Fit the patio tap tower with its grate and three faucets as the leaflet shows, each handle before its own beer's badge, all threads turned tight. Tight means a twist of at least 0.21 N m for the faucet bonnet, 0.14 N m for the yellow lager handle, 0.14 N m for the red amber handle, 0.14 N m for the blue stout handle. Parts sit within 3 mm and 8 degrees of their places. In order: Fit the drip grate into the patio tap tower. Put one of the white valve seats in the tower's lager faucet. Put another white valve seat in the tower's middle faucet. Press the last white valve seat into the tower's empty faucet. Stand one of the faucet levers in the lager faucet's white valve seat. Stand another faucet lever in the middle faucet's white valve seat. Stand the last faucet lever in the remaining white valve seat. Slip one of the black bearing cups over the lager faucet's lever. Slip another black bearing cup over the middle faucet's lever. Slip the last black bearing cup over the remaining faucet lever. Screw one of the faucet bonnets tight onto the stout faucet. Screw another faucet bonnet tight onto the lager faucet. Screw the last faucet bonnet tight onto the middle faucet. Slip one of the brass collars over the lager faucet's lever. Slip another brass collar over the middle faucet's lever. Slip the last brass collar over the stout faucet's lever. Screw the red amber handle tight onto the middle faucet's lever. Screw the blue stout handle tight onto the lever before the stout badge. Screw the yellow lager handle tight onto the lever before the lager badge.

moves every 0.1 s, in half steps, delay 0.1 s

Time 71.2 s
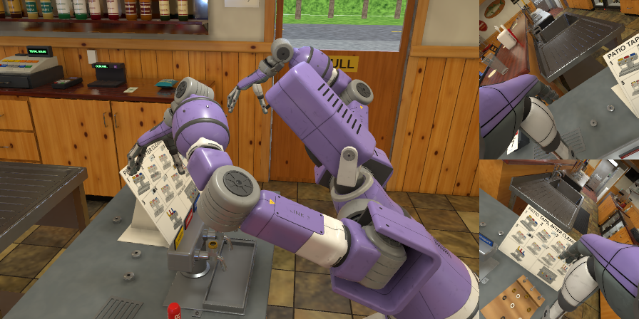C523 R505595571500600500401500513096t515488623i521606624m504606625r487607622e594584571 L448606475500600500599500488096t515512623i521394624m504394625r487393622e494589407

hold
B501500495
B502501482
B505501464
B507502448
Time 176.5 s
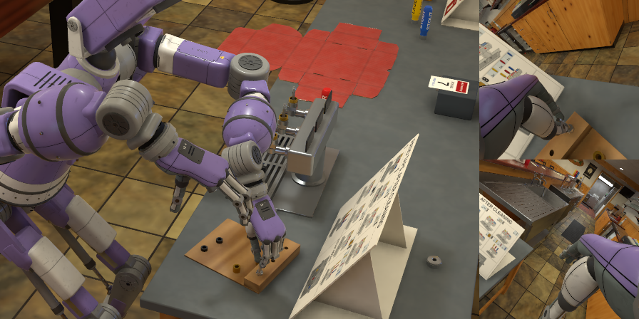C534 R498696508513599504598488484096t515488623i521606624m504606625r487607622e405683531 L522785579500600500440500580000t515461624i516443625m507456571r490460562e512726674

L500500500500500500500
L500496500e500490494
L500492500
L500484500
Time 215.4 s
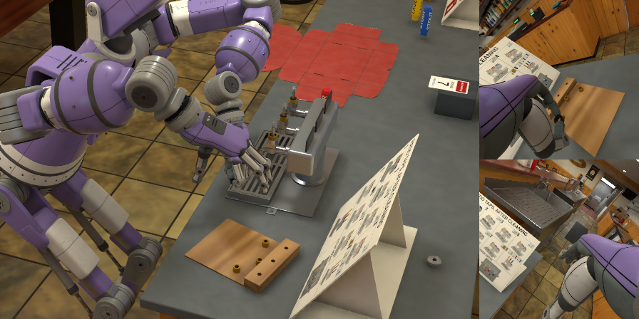C534 R505696529513599504598487485096t515488623i521606624m504606625r487607622e413684551 L508768629503600493458508590004t518467606i519442608m507455565r490458558e517696723

L555428588506500502500e459476606
L558430592506500502500e458496604
L558438592508502503500e462520597
L557446589507502505500
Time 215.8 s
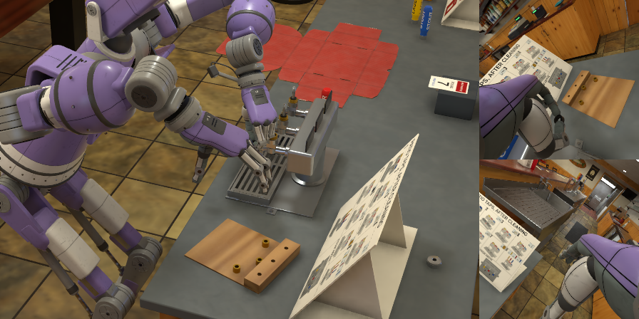C534 R505696529513599504598488485096t515488623i521606624m504606625r487607622e412683551 L519754647502600496458504591004t518467606i519441608m507455565r490458558e508690745

L544470571505502504500
L533492550504502501500
L516504525
hold
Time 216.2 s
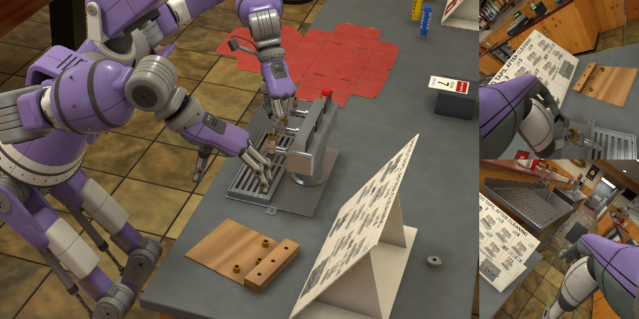C534 R505696529513599504598488485096t515488623i521606624m504606625r487607622e413684551 L528747662500600499459501591004t518467606i519441608m507455565r490458558e503695758

hold
hold
L503512499503500499500
L503524499501500496500
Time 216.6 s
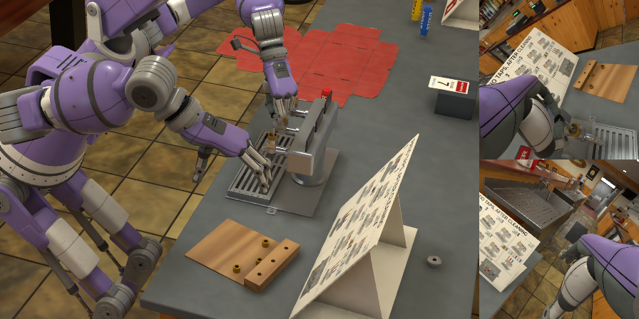C534 R505696529513599504598488485096t515488623i521606624m504606625r487607622e413684551 L529747663501600500459500591004t518467606i519441608m507455565r490458558e502695758

L501528498501500496500
L500528500
L500534500
L500542500
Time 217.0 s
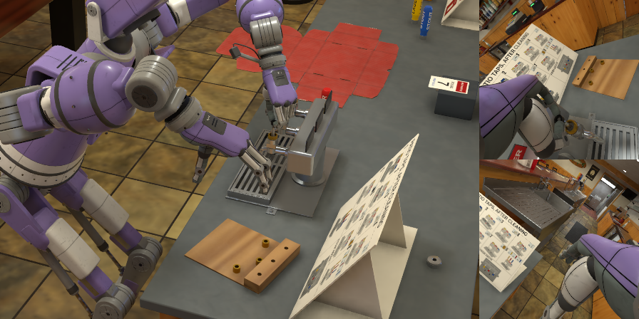C534 R505696529513599504598488485096t515488623i521606624m504606625r487607622e413684551 L529753663502600501460500591004t518467606i519441608m507455565r490458558e503697758

L500536500e505510498
L500524500e503504499
L500514500e501498496
L500506500e501500498
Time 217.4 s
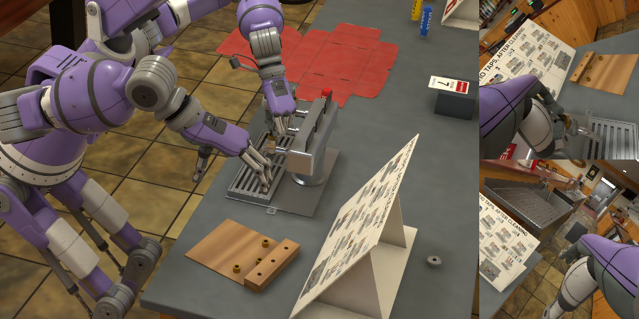C534 R505696529513599504598488485096t515488623i521606624m504606625r487607622e412683551 L529759663502600501460500591004t518467606i519441608m507455565r490458558e504699757

hold
hold
Li500503499
Lt500499500i500501500
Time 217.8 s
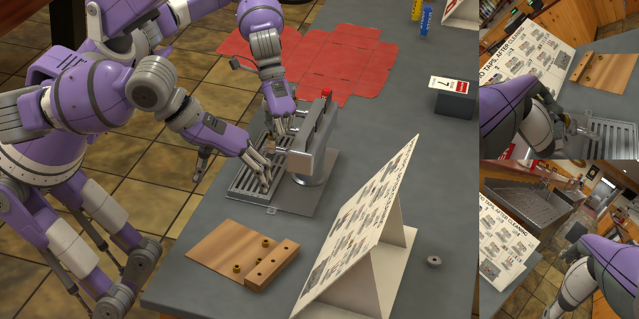C534 R505696529513599504598488485096t515488623i521606624m504606625r487607622e412683551 L529759663502600501460500591004t518467606i519441608m507455565r490458558e504699757

Lt500501500i500499500
L500498500t500502500
L500482500t500502500i500498500
L500460500t500503500i500498500
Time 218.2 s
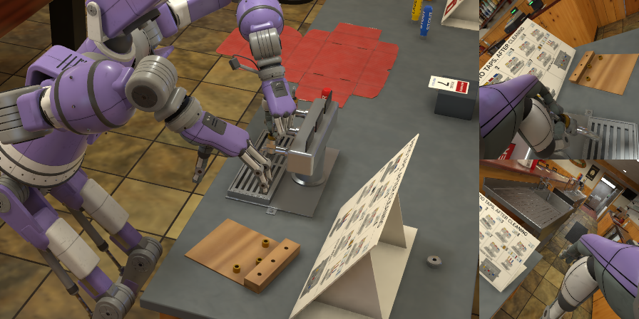C534 R505696529513599504598488485096t515488623i521606624m504606625r487607622e412683551 L529759663502600501459500591006t518469607i519440608m507455565r490458558e504699757

L500434500t500505501i500494500m500500502r500500501
L500418500t500503500i499494500m500501505r500501504
L501422498m500500506r500501505
L501436498m500500506r500501505e499492497
